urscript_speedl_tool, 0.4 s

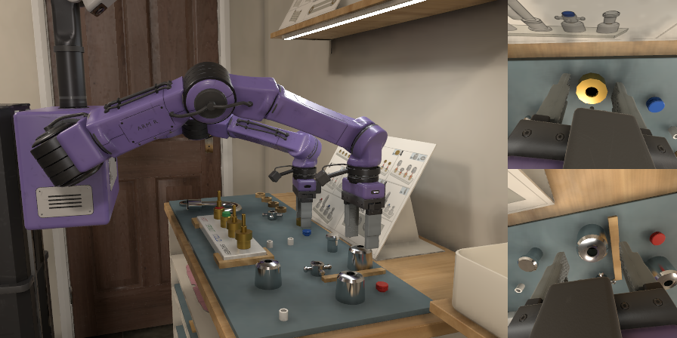R 226 312 924, 0 100 0, 29 -1 -96, 72. L 137 368 1242, 0 100 0, 9 0 -100, 60. Base. Camera 395, 0 17 98, 100 1 0

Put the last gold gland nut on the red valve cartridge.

speedl(in_tool([0.000, 0.000, 0.000, 0.00, 0.00, 0.00]), a=5) # right
rq_move(59) # right
speedl(in_tool([-0.001, 0.001, 0.001, 0.00, 0.00, 0.00]), a=5) # left
rq_move(173) # left
set_base([0.000, 0.000, 0.000])
